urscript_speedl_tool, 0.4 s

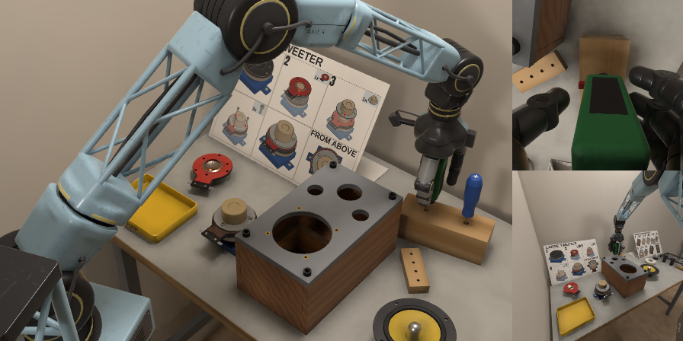R 341 974 1104, 1 100 0, 48 0 88, 59, tips 0 -42 176, 30 40 178, 0 40 178, -30 40 178. Camera 1125, -1 65 76, 100 2 0

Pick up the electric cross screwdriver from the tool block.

speedl(in_tool([0.000, 0.000, 0.000, 0.00, 0.00, 0.00]), a=5)
rq_move(219)
set_thumb([0.000, 0.052, -0.006])
set_index([0.000, -0.022, 0.002])
set_middle([0.000, -0.034, -0.010])
set_ring([0.000, -0.022, 0.002])
